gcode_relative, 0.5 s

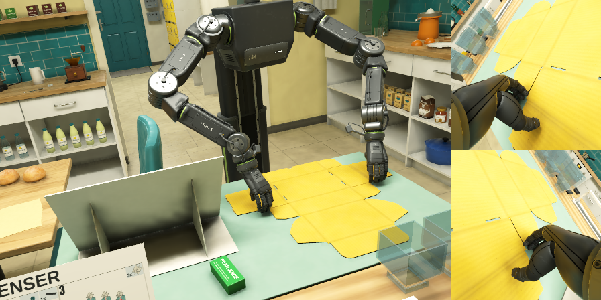R 456 -283 18, -20 -5 -98, 96 21 -20, 46, tips 13 10 104, 17 69 105, 3 69 105, -10 69 102, -23 71 92. L 540 109 18, -16 12 -98, -78 59 20, 47, tips 12 -10 105, 17 -70 105, 3 -69 105, -10 -69 102, -23 -71 92. Base. Camera 1327 -800 636, -83 40 -39, 47 87 -11

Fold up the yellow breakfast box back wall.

T1 G91 G1 X-48.6 Y36.9 Z-0.1 A0.0 B0.0 C0.0 S46.4
T2 G91 G1 X-48.2 Y36.9 Z0.2 A-0.1 B-0.1 C0.0 S45.8
T2 M100 (index) 0.3 2.5 0.7
